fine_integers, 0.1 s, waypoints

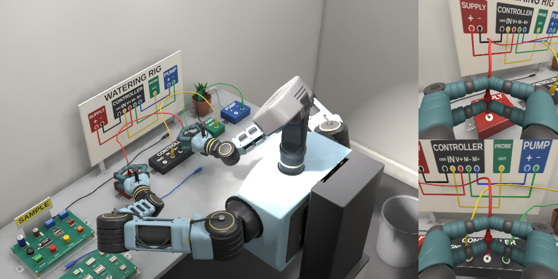R 636 -165 127, 100 5 -8, 5 -100 1, 0, tips 19 -4 108, 19 6 108, -19 9 107, -19 -9 107. L 636 89 126, 93 -37 -8, -37 -93 0, 0, tips 19 5 109, 19 -5 108, -19 -9 107, -19 8 107. Base. Camera -481 855 1340, 53 -56 -64, -73 -68 -2
63636,-16513,12704,-22866,-687,-21045,0,1856,-411,10783,1857,587,10844,-1857,891,10707,-1857,-897,10705,63557,8932,12591,21009,-4065,19372,0,1856,495,10862,1857,-533,10834,-1857,-942,10729,-1857,832,10742,0,0,0

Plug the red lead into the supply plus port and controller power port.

65773,-16175,10104,-22629,-49,-21833,0,1857,1207,9088,1857,-1801,7849,-1857,-1332,8255,-1857,1272,8259,65637,7858,9991,20648,-3681,19955,73,1857,-1218,9057,1857,1771,7953,-1857,1365,8180,-1857,-1458,8111,-3,-16,1
